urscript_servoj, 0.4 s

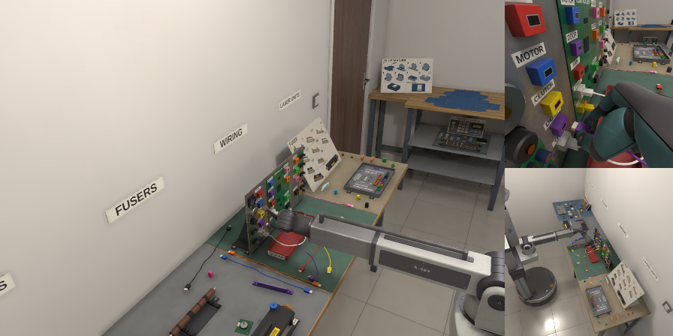R joints 8 91 191 -46 -63 119, 827 -231 972, 63 -14 -77, -21 -98 1, 0, tips 18 38 121, 16 63 122, 7 32 70, -8 29 64, -17 30 57. Torso joints 601. Base. Camera 373 1015 1964, 34 -81 -47, -93 -35 -6
servoj([0.1382, 1.5921, 0.191, -0.8045, -1.0999, 2.0786])
rq_move(255)
set_thumb([0.018, 0.038, 0.121])
set_index([0.016, 0.063, 0.122])
set_middle([0.007, 0.032, 0.070])
set_ring([-0.008, 0.029, 0.064])
set_little([-0.017, 0.030, 0.057])
set_torso([0.601])
set_base([0.000, 0.000, 0.0000])

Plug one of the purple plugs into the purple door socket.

servoj([0.1380, 1.5919, 0.197, -0.8038, -1.0985, 2.0792])
set_thumb([0.018, 0.046, 0.118])
set_index([0.017, 0.056, 0.121])
set_middle([0.007, 0.032, 0.069])
set_ring([-0.008, 0.029, 0.063])
set_little([-0.016, 0.030, 0.058])
set_base([0.000, 0.000, 0.0001])
